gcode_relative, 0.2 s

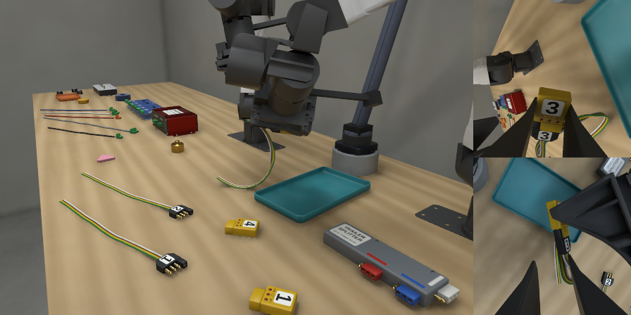R 199 -47 191, 1 36 -93, 69 68 27, 33. L 191 17 136, -42 -71 -57, 48 36 -80, 31. Camera 635 476 305, -52 -78 -35, -83 56 -2

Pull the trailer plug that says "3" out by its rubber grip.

T1 G91 G1 X0.6 Y1.2 Z-5.9 A2.4 B-2.5 C0.6 S33.2
T2 G91 G1 X0.0 Y0.0 Z0.0 A0.0 B0.0 C0.0 S26.1
